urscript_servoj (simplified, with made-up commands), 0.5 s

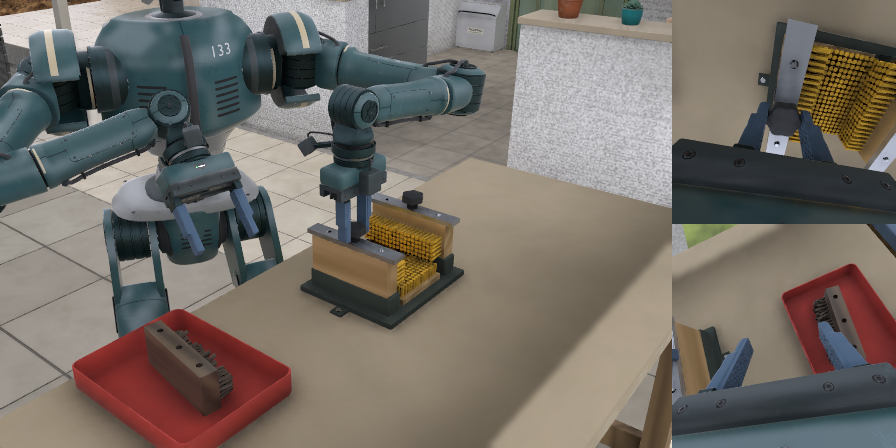R joints 75 27 -77 129 -139 94 75, 434 -17 190, 65 21 -73, 30 -95 0, 80. L joints 79 53 -77 120 -93 97 -87, 391 204 141, 0 0 -100, -46 89 0, 36. Torso joints 369. Base. Camera 1381 -186 674, -84 31 -44, 35 94 -1
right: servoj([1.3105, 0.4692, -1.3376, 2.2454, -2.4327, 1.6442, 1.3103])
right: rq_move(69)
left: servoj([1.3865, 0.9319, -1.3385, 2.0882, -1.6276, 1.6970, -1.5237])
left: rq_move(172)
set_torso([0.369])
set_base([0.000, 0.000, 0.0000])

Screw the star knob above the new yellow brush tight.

right: servoj([1.3189, 0.4666, -1.3282, 2.2447, -2.4193, 1.6508, 1.3078])
left: servoj([1.4211, 0.9285, -1.3635, 2.0793, -1.6070, 1.6992, -2.7079])
left: rq_move(255)
set_torso([0.364])
